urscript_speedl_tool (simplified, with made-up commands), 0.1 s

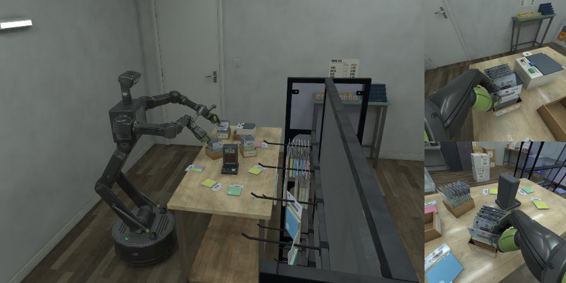R -72 969 2212, 46 84 27, 52 0 -86, 0, tips 15 39 124, 24 52 125, 6 50 125, -10 40 62, -21 40 56. L 17 971 2528, 51 85 -12, -22 0 -97, 0, tips 15 -39 124, 23 -51 125, 6 -50 125, -10 -40 63, -21 -39 57. Base. Camera 1091, -2 40 91, 100 4 0

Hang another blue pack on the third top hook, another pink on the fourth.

right: speedl(in_tool([0.000, 0.000, 0.000, 0.00, 0.00, 0.00]), a=5)
right: rq_move(254)
right: set_thumb([0.000, 0.000, 0.000])
right: set_index([0.000, 0.000, 0.000])
right: set_middle([0.000, 0.000, 0.000])
right: set_ring([0.000, 0.000, -0.010])
right: set_little([0.000, 0.000, 0.000])
left: speedl(in_tool([0.000, 0.000, 0.000, 0.00, 0.00, 0.00]), a=5)
left: rq_move(255)
left: set_thumb([0.000, 0.000, 0.000])
left: set_index([0.000, 0.000, 0.000])
left: set_middle([0.000, 0.000, 0.000])
left: set_ring([0.000, 0.000, 0.000])
left: set_little([0.000, 0.000, 0.000])
set_base([0.000, 0.000, 0.00])
